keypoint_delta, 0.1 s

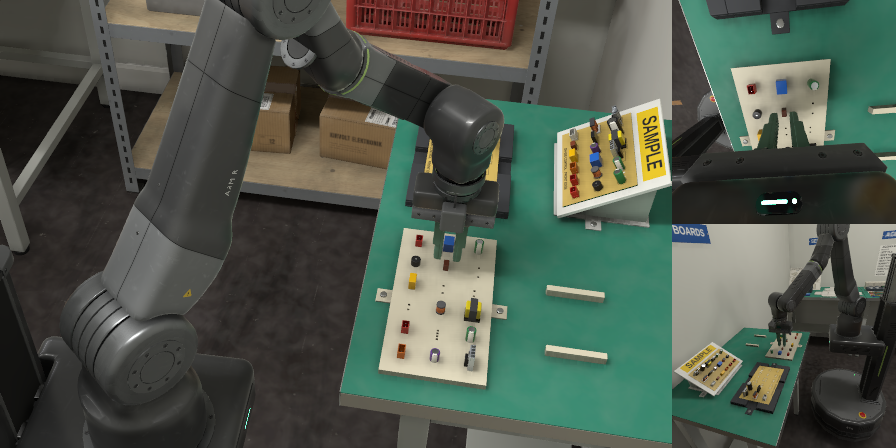R 170 922 908, 0 100 0, 98 0 -17, 16. Base. Camera 960, 1 69 72, 100 -1 0

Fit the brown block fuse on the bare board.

R500518500501500501501500501 B500500500
